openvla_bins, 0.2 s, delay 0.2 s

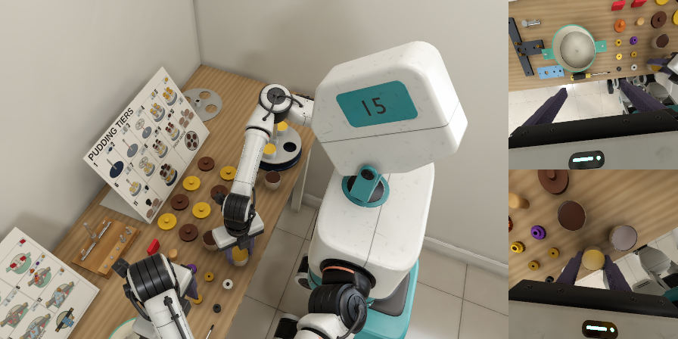R -43 247 1164, -1 60 80, 89 -35 27, 52. L -162 322 834, -1 60 80, 38 -74 55, 128. Base. Camera 1123, 1 -60 -80

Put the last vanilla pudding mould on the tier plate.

129 115 115 128 126 125 83 128 128 128 128 128 128 255 128 128 128
